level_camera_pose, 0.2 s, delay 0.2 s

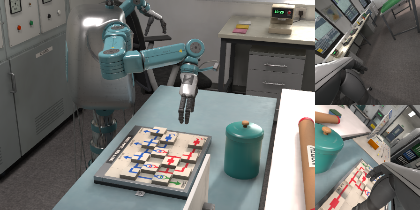R 111 629 1411, 0 100 0, -29 0 -96, 83, tips 15 -2 125, 21 96 126, 4 96 126. L -7 608 2482, 0 100 0, -88 0 -47, 96, tips 15 12 123, 21 -106 124, 4 -106 125. Base. Camera 789, 0 39 92, 100 -1 0
R528657603500600500471500404083t500500500i500500500m500500500 L498652870500600500412500453096t500500500i500500500m500500500 B500500500

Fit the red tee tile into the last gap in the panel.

done
